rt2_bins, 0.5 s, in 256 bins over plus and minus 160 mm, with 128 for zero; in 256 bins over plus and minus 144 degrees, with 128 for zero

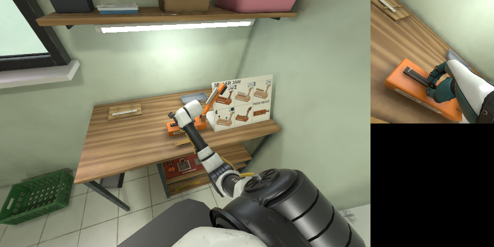R 540 -359 865, 4 -1 -100, 96 -29 4, 14, tips 15 33 124, 24 62 125, 7 62 125, -10 40 61, -21 40 56. Base. Head -34 45. Camera 76 -50 1449, 56 -39 -73, -56 -83 2

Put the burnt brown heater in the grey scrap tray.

0 128 128 138 128 128 128 254 128 128 128 128 128 128 128 128 128 128 129 125 127 128 126 128 128 128 128 128
